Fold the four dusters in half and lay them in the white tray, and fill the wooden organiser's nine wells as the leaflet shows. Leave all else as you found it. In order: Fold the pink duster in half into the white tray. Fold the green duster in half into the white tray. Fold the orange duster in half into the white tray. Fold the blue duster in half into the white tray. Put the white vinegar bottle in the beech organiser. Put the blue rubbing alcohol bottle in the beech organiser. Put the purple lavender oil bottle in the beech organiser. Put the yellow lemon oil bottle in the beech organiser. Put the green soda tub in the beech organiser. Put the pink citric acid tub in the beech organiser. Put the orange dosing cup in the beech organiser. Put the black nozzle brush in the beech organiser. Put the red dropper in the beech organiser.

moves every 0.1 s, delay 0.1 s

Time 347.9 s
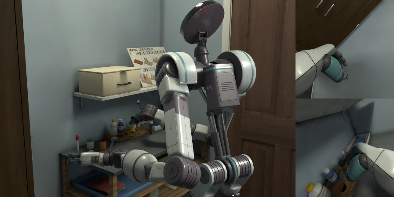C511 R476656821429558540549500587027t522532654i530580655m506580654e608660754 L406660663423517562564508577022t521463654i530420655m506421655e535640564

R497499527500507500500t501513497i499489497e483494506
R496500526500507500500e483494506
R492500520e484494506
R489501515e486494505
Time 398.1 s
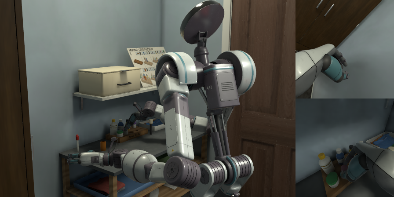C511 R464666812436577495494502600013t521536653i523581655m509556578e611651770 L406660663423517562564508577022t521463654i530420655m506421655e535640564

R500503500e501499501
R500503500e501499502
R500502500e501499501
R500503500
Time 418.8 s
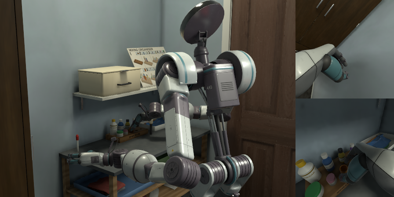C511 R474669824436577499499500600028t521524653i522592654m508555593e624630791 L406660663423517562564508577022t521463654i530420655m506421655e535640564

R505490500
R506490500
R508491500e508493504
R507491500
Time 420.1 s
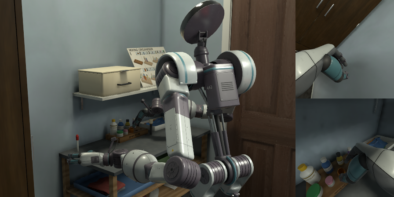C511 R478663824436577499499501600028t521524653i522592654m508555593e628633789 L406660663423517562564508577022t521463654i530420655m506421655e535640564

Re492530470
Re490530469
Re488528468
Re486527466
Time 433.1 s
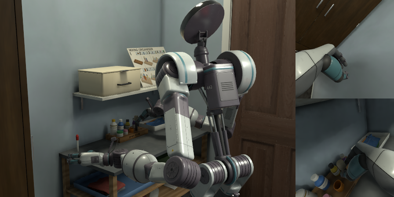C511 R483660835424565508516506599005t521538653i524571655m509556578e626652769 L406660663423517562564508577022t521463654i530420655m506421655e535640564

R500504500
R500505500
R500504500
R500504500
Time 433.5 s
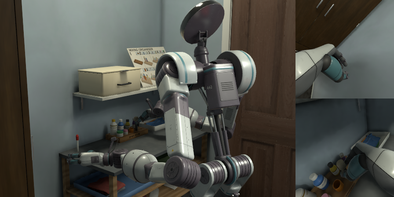C511 R483662835424565508516506599005t521538653i524571655m509556578e626652768 L406660663423517562564508577022t521463654i530420655m506421655e535640564

R500503500
R500504500
R500503500
R500503500
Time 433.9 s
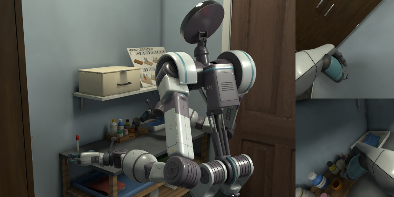C511 R483663835424565508516506599005t521538653i524571655m509556578e626653767 L406660663423517562564508577022t521463654i530420655m506421655e535640564

R500503501
hold
R500502500
hold
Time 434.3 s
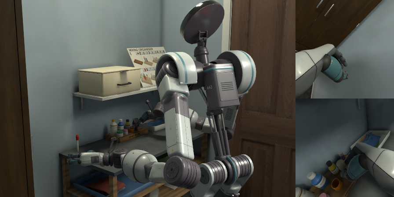C511 R483664835424565508516506599005t521538653i524571655m509556578e626653767 L406660663423517562564508577022t521463654i530420655m506421655e535640564

R500502500
R500502500
R500502500t502511497i501492498
R500502500
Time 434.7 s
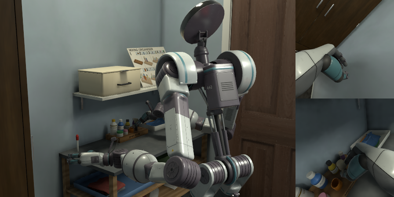C511 R483665835424565508516506599005t522538653i524571655m509556578e626653767 L406660663423517562564508577022t521463654i530420655m506421655e535640564

hold
R500503500
R500500500
hold
hold
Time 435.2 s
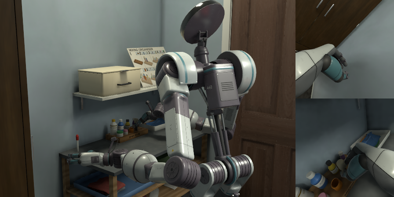C511 R483665835424565508516506599005t522539653i524572655m509556578e626653766 L406660663423517562564508577022t521463654i530420655m506421655e535640564

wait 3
Rt501505499i501495499
Rt500501500i500499500
Rt500499500i500501500
hold
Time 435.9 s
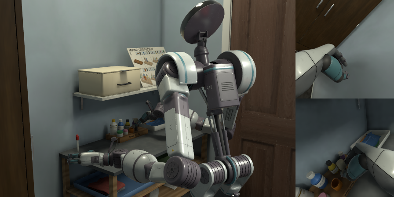C511 R483665835424565508516506599006t521538653i524572656m509556578e626653767 L406660663423517562564508577022t521463654i530420655m506421655e535640564

Rt500499500i500501500
Rt500499500i500501500
Rt500495500i499505500
Rt500492500i498511499m500499506
Rt500493500m500499505
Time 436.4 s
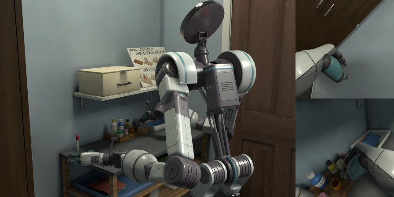C511 R483665835424565508516506599010t521535653i524575656m509556578e626653766 L406660663423517562564508577022t521463654i530420655m506421655e535640564

Rt500497500m500499509
Ri500502500m500500506
Rt500502500m500501505
Rm500500503
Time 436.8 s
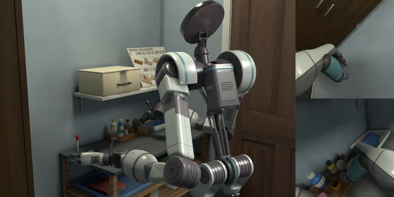C511 R483665835424565508516506599020t521529653i523585655m509554587e626653766 L406660663423517562564508577022t521463654i530420655m506421655e535640564

Rm499500503
hold
Rm500500502
Rm500500502
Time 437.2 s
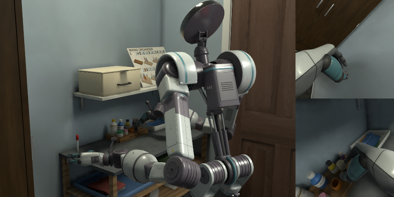C511 R483665835424565508516506599018t521531653i523585655m508555591e626653766 L406660663423517562564508577022t521463654i530420655m506421655e535640564

hold
hold
hold
R505500499
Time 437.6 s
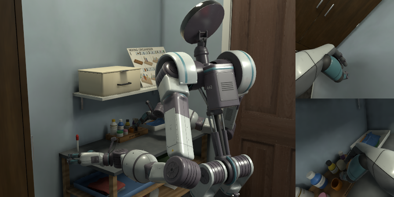C511 R483665835424565508516506599018t521531653i523585655m508554593e626653766 L406660663423517562564508577022t521463654i530420655m506421655e535640564

R511499498
R514499498
R514499498
R513499498
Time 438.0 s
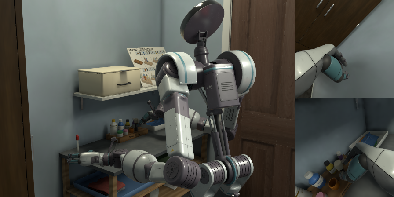C511 R486665834424565508516506599018t521531653i523585655m508554593e629653766 L406660663423517562564508577022t521463654i530420655m506421655e535640564

R512498497
R511491489502499503500
R509485481504498505500e519503492
R508480476505497506500
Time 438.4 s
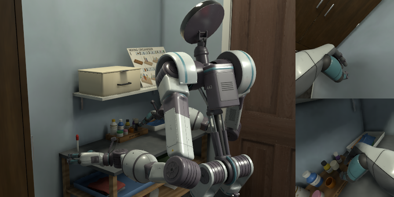C511 R492662831422562509515505599018t521531653i523585655m508554593e637654763 L405660663424517562564508576022t521463654i530420655m506421655e535640564

R508481478505497505500
R505489486
R501496495
R499500500500500501500
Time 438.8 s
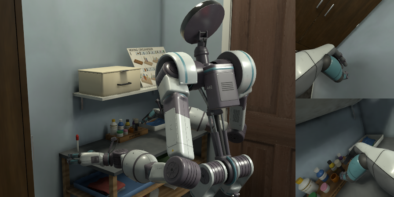C511 R495656824419558510512500599018t521531653i523585655m508554593e642655760 L406660663423517562564508576022t521463654i530420655m506421655e535640564

hold
hold
R489498486500498500500
R477498473500497500500e484505496
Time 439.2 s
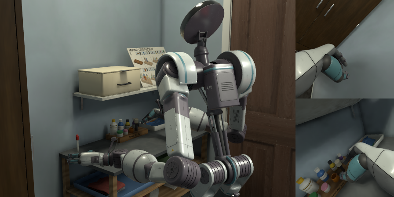C511 R494656824418557510512500599018t521531653i523585655m508554593e642656760 L406660663423517562564508577022t521463654i530420655m506421655e535640564

R470498465500496500500e479506494
R471498466500496500500e478507493
R472499466500496500500e478508492
R473499466500496500500e478507492
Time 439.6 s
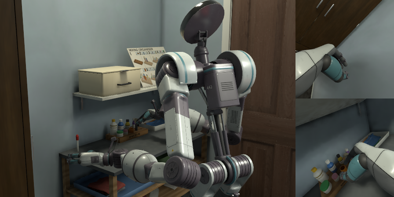C511 R484655811418557506507500600018t521531653i523585655m508555593e634658757 L405660663423517562564508577022t521463654i530420655m506421655e535640564

R472497466500496500500e477505492
R472498466500496500500
R472499466500496500500
R472499466500496500500e476505491
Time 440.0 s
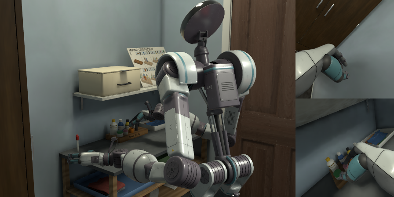C511 R472654796418557501501500600018t521531653i523585655m508555593e624661753 L406660663423517562564508577022t521463654i530420655m506421655e535640564

R472498467500495500500
R472499468500495500500
R469502473500495500500e475500495
R465505479500494500500
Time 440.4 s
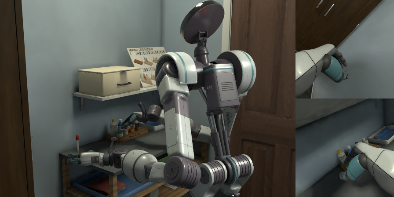C511 R460653782418557496495499600018t521531653i523585655m508555593e614663749 L406660663423517562564508577022t521463654i530420655m506421655e535640564

R463508483500493500500
R464509483499493500500e474496501
R464508483499493500500e474494503
R464507483500493500500e473493502
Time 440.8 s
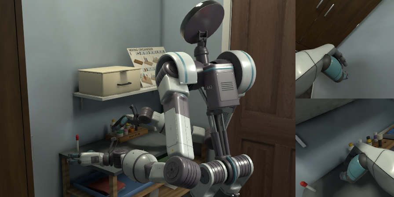C511 R445656773419557489486500599018t521531653i523585655m508555593e602662749 L406660663423517562564508577022t521463654i530420655m506421655e535640564

R464508483500493500500e473493501
R463508483500493500500e473492501
R464508483500493500500e472492500
R464508483500493500500e472491500
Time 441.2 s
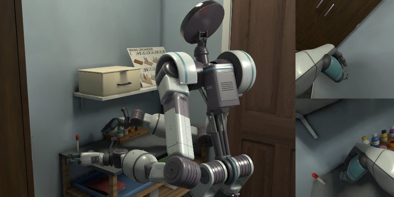C511 R430660765420557480476500597018t521531653i523585655m508555593e591659749 L406660663423517562564508577022t521463654i530420655m506421655e535640564

R464508483500493500500e472487505
R463507483500493500500e471479517
R463507484500494500500e470472525
R466508485500494500500e471470525
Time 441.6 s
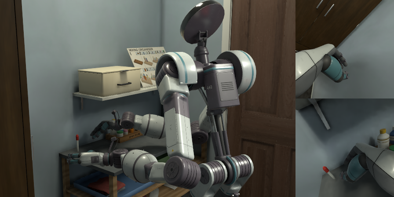C511 R414663757423557472466500594018t521531653i523585655m508554593e578653752 L406660663423517562564508577022t521463654i530420655m506421655e535640564

R479505491500496500500e482480517
hold
hold
hold
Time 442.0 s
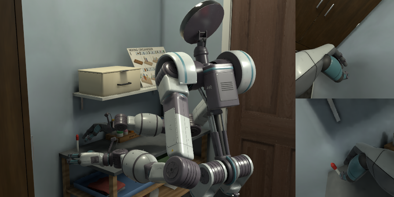C511 R405666752425558468461500592018t521531653i523585655m508554593e570645758 L405660663423517562564508577022t521463654i530420655m506421655e535640564

hold
hold
hold
R499500500
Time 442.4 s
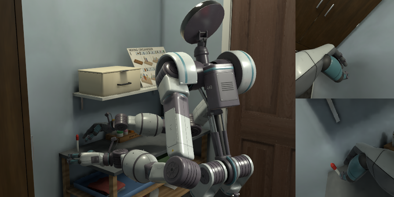C511 R405665753425557468461500592018t521531653i523585655m508554593e570645759 L406660663423517562564508577022t521463654i530420655m506421655e535640564

hold
hold
hold
R495502499e495493505
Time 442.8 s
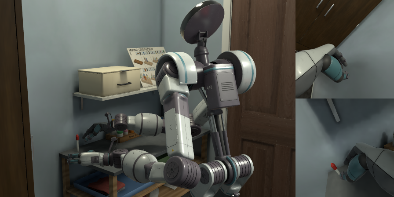C511 R405665753425557468461500592018t521531653i523585655m508554593e570645759 L406660663423517562564508577022t521463654i530420655m506421655e535640564

R489504497e489486509
R486505495e485483510
R486506495e485483509
R487505496e484483509
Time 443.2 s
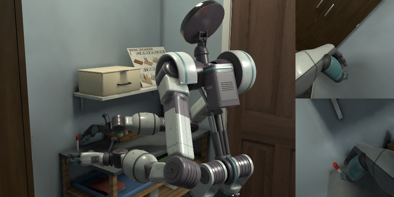C511 R400667751425557468461500592018t521531653i523585655m508554593e566640761 L406660663423517562564508577022t521463654i530420655m506421655e535640564

R487504495e484482508
R487505495e483483506
R487504496e484483505
R492503498e490489503
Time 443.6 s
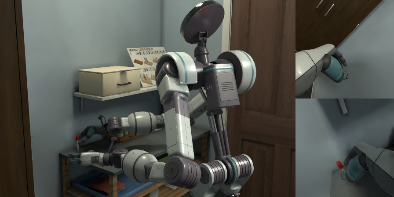C511 R395669749424557468461500592018t521531653i523585655m508554593e559633764 L406660663423517562564508577022t521463654i530420655m506421655e535640564

hold
hold
hold
hold
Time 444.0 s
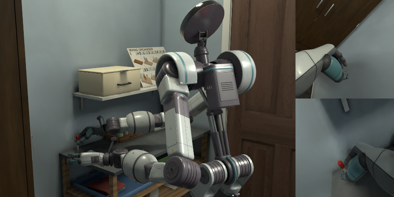C511 R394669749425557468461500592018t521531653i523585655m508554593e557630765 L406660663423517562564508577022t521463654i530420655m506421655e535640564

hold
R500500499t500503500i500496500e500497503
R501500499t500504500i500495500e500494506
Rt500504500i500495500
Rt500504500i501495500
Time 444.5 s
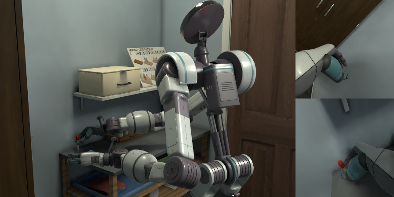C511 R394669749425557468461500592013t521534653i523581655m508554593e556629766 L406660663423517562564508577022t521463654i530420655m506421655e535640564

Rt500503500i501495500
R500500500t500503500i501495500
Rt500504500i500495500
Rt500504500i500495500
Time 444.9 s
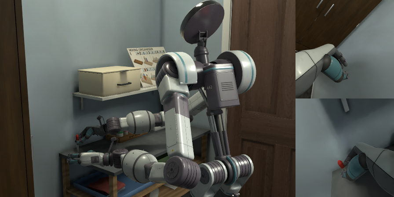C511 R394669749425557468461500592006t522538653i524575655m508555593e557629766 L406660663423517562564508577022t521463654i530420655m506421655e535640564

Rt500504500i501495500
Rt500504500i501495500
Rt499500500i500498500
Rt500504499i500495498m500500499
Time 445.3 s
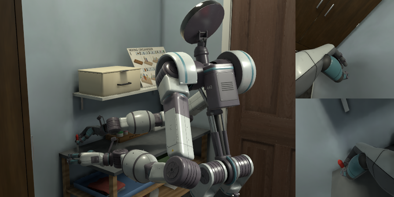C511 R394669749425557468461500592001t522541653i525571656m508555593e557629766 L406660663423517562564508577022t521463654i530420655m506421655e535640564

Rt501508498i501492497m500499496
Rt501510497i501491497
R500499500m500500496
R500498500t501511497i501490497m500500496
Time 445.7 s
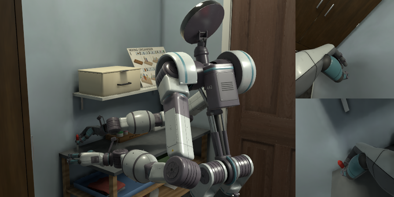C511 R394669749425557468461500592000t521542653i524570655m508554589e557629766 L406660663423517562564508577022t521463654i530420655m506421655e535640564

R500496500i502490497m500500496
R500496500m500500496
R501494500e500495505
R503491500m500500496e501491510
